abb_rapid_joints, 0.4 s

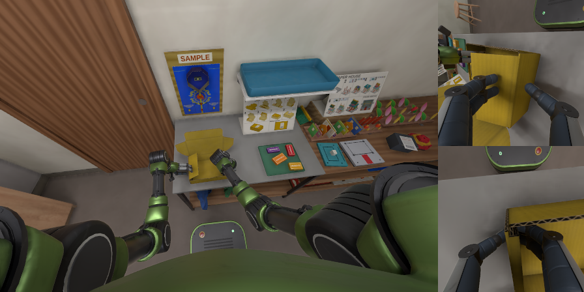R joints -24 10 72 -35 -97 -67, 476 -103 798, 0 4 -100, -3 100 4, 3, tips 0 -8 142, 12 12 145, -12 12 145. L joints 5 2 91 4 -93 -92, 478 152 872, 4 -70 -72, -4 72 -70, 43, tips 0 32 145, 12 -30 146, -12 -27 146. Torso joints 733. Base. Head -6 57. Camera 102 -5 1725, 54 -6 -84, -10 -99 0
T_ROB_R: MoveAbsJ [-24.4,9.6,72.0,-34.5,-96.8,-66.7], vmax, fine, tool0;
T_ROB_R: g_MoveTo 3.1;
T_ROB_R: Set_thumb [0.0,-8.1,142.1];
T_ROB_R: Set_index [11.5,11.8,145.1];
T_ROB_R: Set_middle [-11.5,12.3,145.0];
T_ROB_L: MoveAbsJ [5.0,1.6,91.5,4.1,-93.2,-91.7], vmax, fine, tool0;
T_ROB_L: g_MoveTo 43.3;
T_ROB_L: Set_thumb [0.0,32.0,145.3];
T_ROB_L: Set_index [11.5,-29.6,146.2];
T_ROB_L: Set_middle [-11.5,-27.2,146.0];
Set_torso [733.0];
Set_base [0.0,0.0,0.0];
Set_head [-5.8,57.3];

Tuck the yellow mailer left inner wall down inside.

T_ROB_R: MoveAbsJ [-24.7,9.7,71.4,-34.7,-96.6,-66.3], vmax, fine, tool0;
T_ROB_R: g_MoveTo 0.0;
T_ROB_R: Set_thumb [0.0,17.9,125.1];
T_ROB_R: Set_index [11.5,-8.2,136.6];
T_ROB_R: Set_middle [-11.5,-5.0,137.5];
T_ROB_L: MoveAbsJ [-8.5,2.1,92.5,-14.8,-97.6,-80.3], vmax, fine, tool0;
T_ROB_L: g_MoveTo 44.5;
T_ROB_L: Set_thumb [0.0,29.9,145.3];
T_ROB_L: Set_index [11.5,-29.6,146.5];
T_ROB_L: Set_middle [-11.5,-28.5,146.8];
Set_head [-5.6,57.3];
